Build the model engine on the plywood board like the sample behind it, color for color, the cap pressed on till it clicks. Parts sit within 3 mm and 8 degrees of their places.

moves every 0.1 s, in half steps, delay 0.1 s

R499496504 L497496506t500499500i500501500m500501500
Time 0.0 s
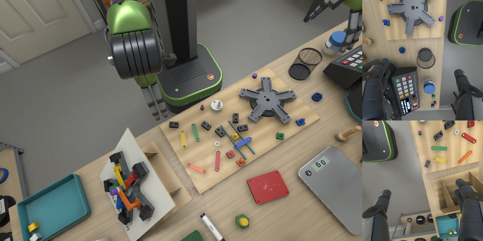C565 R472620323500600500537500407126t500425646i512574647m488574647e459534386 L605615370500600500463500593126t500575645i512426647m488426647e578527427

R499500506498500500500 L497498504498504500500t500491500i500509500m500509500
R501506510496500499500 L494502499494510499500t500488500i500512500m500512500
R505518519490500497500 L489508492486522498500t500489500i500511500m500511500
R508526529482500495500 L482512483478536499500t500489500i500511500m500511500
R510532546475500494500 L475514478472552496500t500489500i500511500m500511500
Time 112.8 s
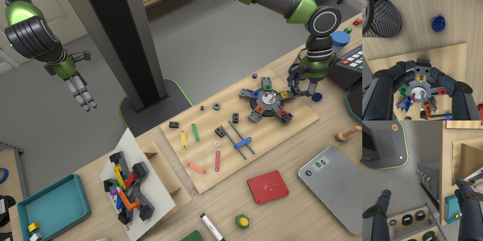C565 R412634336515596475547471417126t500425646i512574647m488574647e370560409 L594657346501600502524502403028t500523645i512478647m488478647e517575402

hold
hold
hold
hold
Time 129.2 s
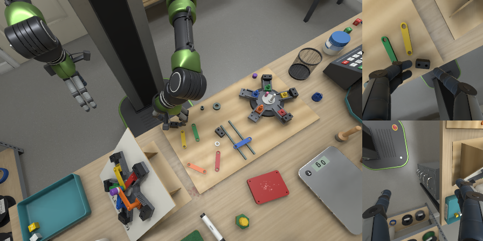C565 R411634336515596475547471417126t500425646i512574647m488574647e370560409 L481660320502600500401502511042t500530645i512471647m488471647e494578400

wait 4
L502500502
hold
hold
L500512500
L500526500
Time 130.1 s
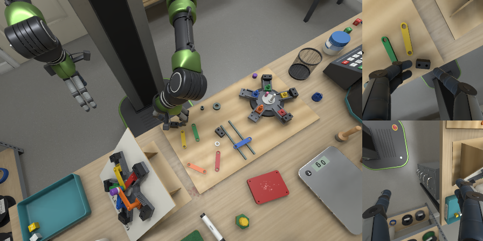C565 R411634336515596475547471417126t500425646i512574647m488574647e370560409 L482660320502600500401502511042t500530645i512471647m488471647e494578400

L500534500
L502530502
L502520502
hold
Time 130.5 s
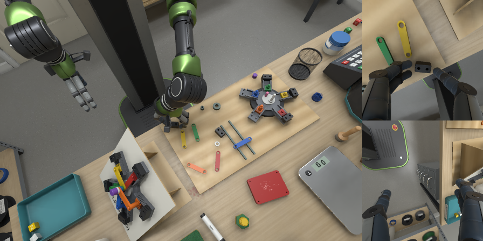C565 R411634336515596475547471417126t500425646i512574647m488574647e370560409 L482665320502600500401502511042t500530645i512471647m488471647e494577398

hold
Lt500496500i500504500m500504500
Lt500495500i500505500m500505500
Li500505500m500505500
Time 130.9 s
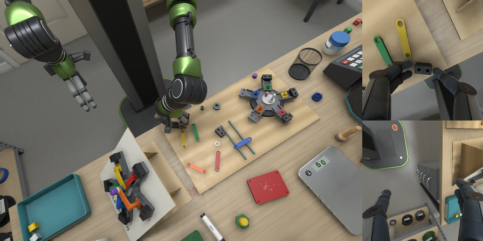C565 R411634336515596475547471417126t500425646i512574647m488574647e370560409 L482666320502600500401502511039t500528645i512472647m488473647e494577398

Lt500495500i500505500m500505500
Lt500495500i500505500m500505500
Lt500495500i500505500m500505500
Lt500499500i500501500m500501500
Lt500496499i500503499m500503499
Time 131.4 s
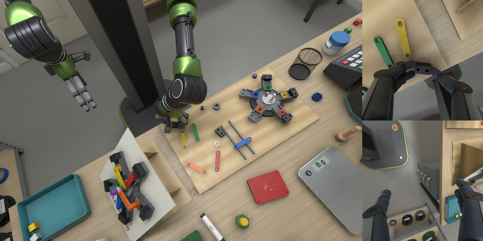C565 R411634336515596475547471417126t500425646i512574647m488574647e370560409 L482666320502600500401502511028t500523646i512478647m488478647e494577398

hold
Lt500495499i500505499m500504499
Li500504499
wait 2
L500488500
L502472502
L509446505500496500500
L524428514500486500500
L559432529500468500500
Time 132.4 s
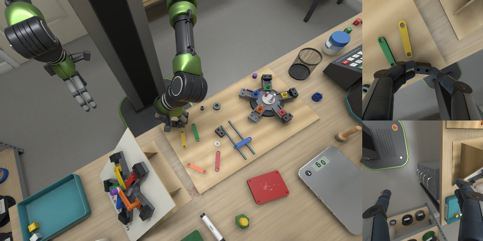C565 R411634336515596475547471417126t500425646i512574647m488574647e370560409 L482663320502600500401502511028t500523646i512478647m488478647e494577399

L593448544500450500500
L617466557500436500500
L629474561500430500500
L632478564500428500500
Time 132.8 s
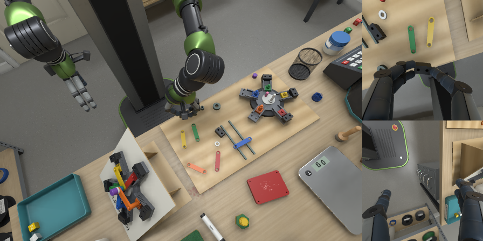C565 R411634336515596475547471417126t500425646i512574647m488574647e370560409 L495653325502600500401502488028t500523646i512478647m488478647e494579410

L633480562500428500500
L632480564500428498500
L633480562500426498500
L632480564500426498500
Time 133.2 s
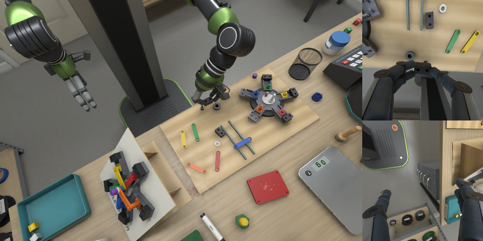C565 R411634336515596475547471417126t500425646i512574647m488574647e370560409 L516649335501600500414501449028t500523646i512478647m488478647e491579419

L633482562500428498500
L625490558500432498500
L612502552500440498500
L581528538500454498500
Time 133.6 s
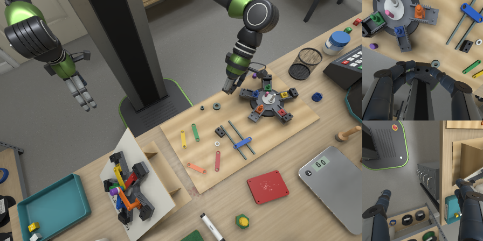C565 R411634336515596474547471417126t500425646i512574647m488574647e370560409 L538646346500600500441500419028t500523646i512478647m488478647e488578420

L551552526502472498500
L525560512
L509550505
L502530502500498498500
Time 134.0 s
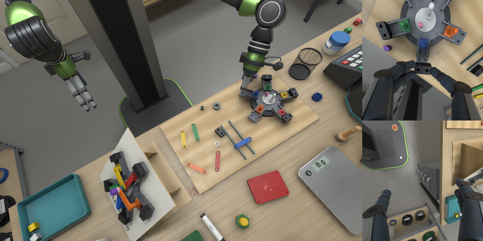C565 R411634336515596474547471417126t500425646i512574647m488574647e370560409 L549653351500600501459501409028t500523646i512478647m488478647e489579418

hold
hold
hold
hold
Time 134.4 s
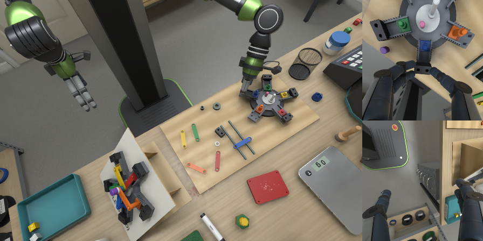C565 R411634336515596475547471417126t500425646i512574647m488574647e370560409 L549657351501600501460501408028t500523646i512478647m488478647e490579417

L500500500
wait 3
L500502500498498500500
L500506500
L498510500
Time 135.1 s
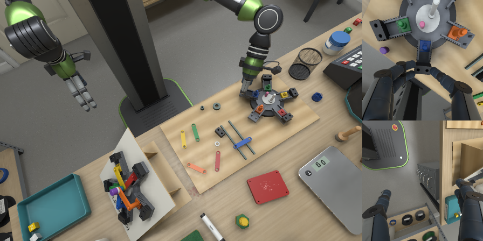C565 R411634336515596474547471417126t500425646i512574647m488574647e370560409 L549657351501600501460501408028t500523646i512478647m488478647e490579417

L498512500
L500512500
L500514500
L500514500
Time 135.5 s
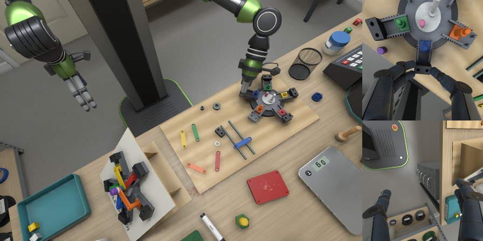C565 R411634336515596474547471417126t500425646i512574647m488574647e370560409 L549659351501600500461501408028t500523646i512478647m488478647e490579417

L500512502
L500508502
hold
hold
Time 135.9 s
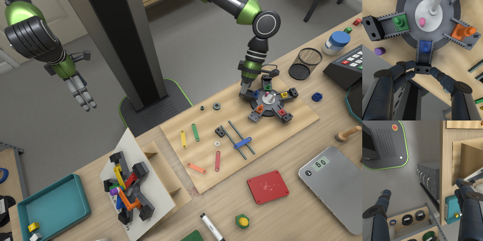C565 R411634336515596475547471417126t500425646i512574647m488574647e370560409 L549661351501600500460501408028t500523646i512478647m488478647e490579417

hold
Lt500497499i500502499m500502499
Lt500499500i500500501m500500501
Lt500502500i500498500m500498500
Lt500503500i500497500m500497500
Lt500504500i500496500m500496500
Lt500504500i500496500m500496500
hold
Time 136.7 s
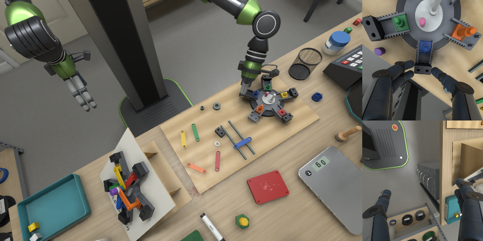C565 R411634336515596475547471417126t500425646i512574647m488574647e370560409 L549661351501600500460501408035t500527646i512475647m488475647e490579417

hold
hold
Lt500499499
Li500500499
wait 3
L500488500
L498470500t500502500i500498500m500498499
L497440495500506500500
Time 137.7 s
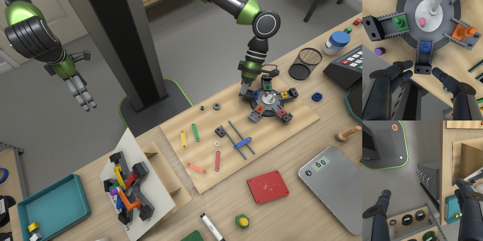C565 R411634336515596474547471417126t500425646i512574647m488574647e370560409 L549661351501600500460501408038t500528645i512473646m488473647e490579417

L491422491500514500500
L483432475500538500500m500499500
L473458460500560500500
L467486447500578500500
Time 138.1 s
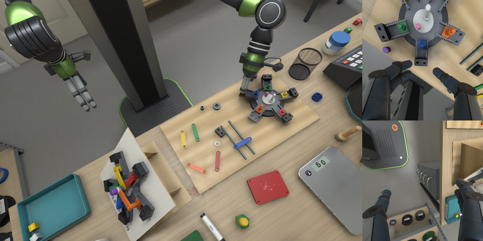C565 R411634336515596474547471417126t500425646i512574647m488574647e370560409 L548650349501600500454501411042t500529645i512471646m488471646e489579418

L464502442500584502500
L462510440500588502500
L462512440500588500500
L460512440500588500500
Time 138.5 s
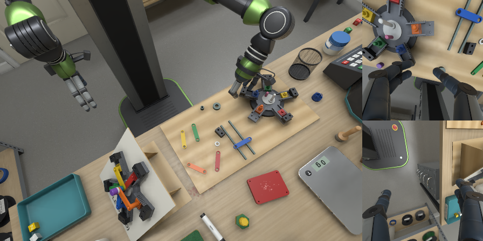C565 R411634336515596474547471417126t500425646i512574647m488574647e370560409 L543649340501600499419501441042t500530645i512471646m488471646e496579412

L460512442500588500500
L460512442502588500500
L462512442502588500500
L462512440502588500500
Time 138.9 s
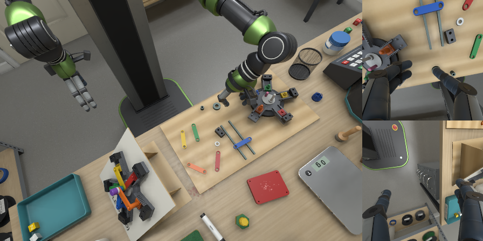C565 R411634336515596474547471417126t500425646i512574647m488574647e370560409 L536651330502600499401502488042t500530645i512471646m488471646e503577401

L462512440500588500500
L460512442500588500500
L460514442500586500500
L463518446500580500500
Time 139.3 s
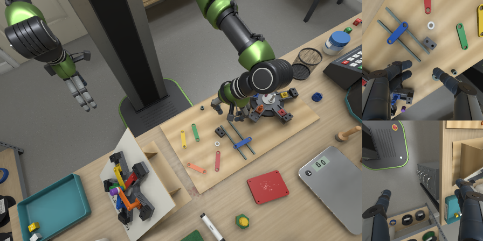C565 R411634336515596475547471417126t500425646i512574647m488574647e370560409 L530654320502600499407502538042t500530645i512471646m488471646e507574388

L466522453500572500500
L477528466500552500500
L485530480500532500500
L493522493
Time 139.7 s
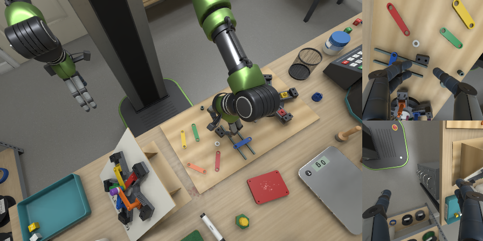C565 R411634335515596475547471417126t500425646i512574647m488574647e370560409 L524658312501600498431502573042t500530645i512471646m488471646e508569375

L498512500500506500500
hold
hold
L500498502
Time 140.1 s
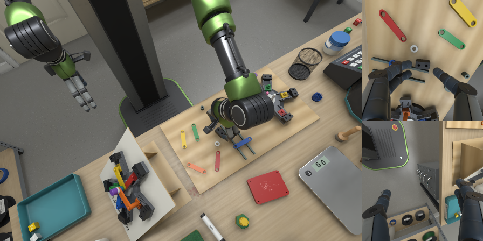C565 R411634336515596475547471417126t500425646i512574647m488574647e370560409 L524661311501600499436502577042t500530645i512471646m488471646e509567371

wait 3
L500506502
L500512502
L500522500
L500528500
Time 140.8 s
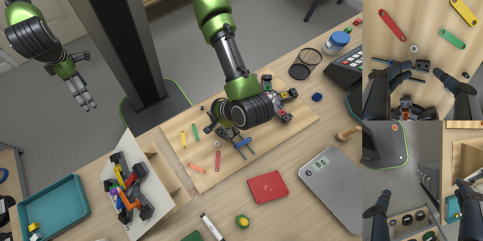C565 R411634336515596475547471417126t500425646i512574647m488574647e370560409 L524661311501600499436502577042t500530645i512471646m488471646e509567371

L500526500
L500520502
hold
L500504502
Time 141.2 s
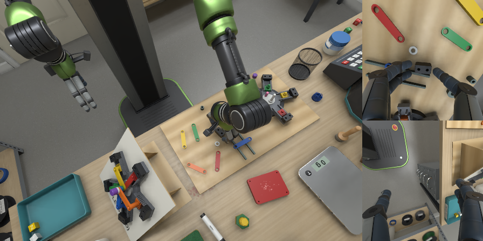C565 R411634335515596475547471417126t500425646i512574647m488574647e370560409 L524666310501600499436502577042t500530645i512471646m488471646e510564367

hold
Lt500497500i500504500m500504500
Lt500496500
Lt500496500i500504500m500504500
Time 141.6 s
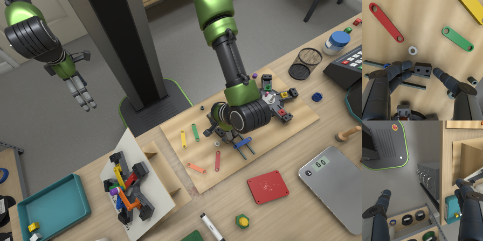C565 R411634336515596475547471417126t500425646i512574647m488574647e370560409 L524667311501600499436502577041t500529645i512471646m488471646e510564366

Lt500496500i500504500m500504500
Lt500496500i500504500m500504500
Lt500496500i500504500m500504500
Lt500496500i500504500m500504500
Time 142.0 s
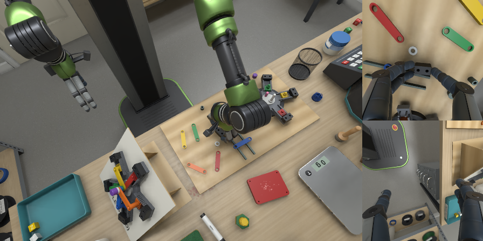C565 R411634336515596475547471417126t500425646i512574647m488574647e370560409 L524667310501600499436502577031t500524645i512476646m488476646e510564366

Lt500501500i500499500m500499500
Lt500497499i500502499m500502499
hold
Lt500496499i500503499
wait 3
L500488500496498497500
L502472502492498497500
